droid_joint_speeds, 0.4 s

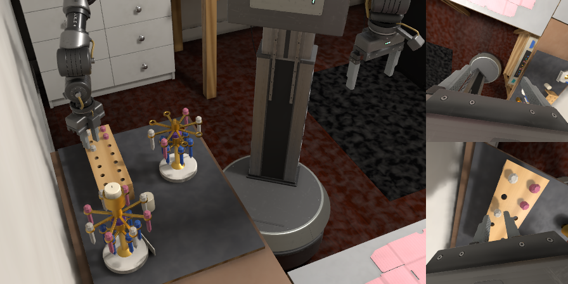R joints 88 57 -123 82 -55 4 44, 487 -517 120, 0 0 -100, -95 31 0, 30. L joints 140 34 -126 128 -62 29 -139, 420 249 442, 0 0 -100, 67 -74 0, 110. Torso joints 816. Base. Camera 1465 125 1116, -72 -19 -67, -25 97 0

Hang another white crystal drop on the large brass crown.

[-0.08, -0.04, 0.00, -0.07, 0.06, 0.00, -0.01, 0.73, -0.01, 0.00, 0.00, -0.01, 0.00, 0.00, -0.01, 0.00, 0.000, 0.000, 0.000, 0.000]
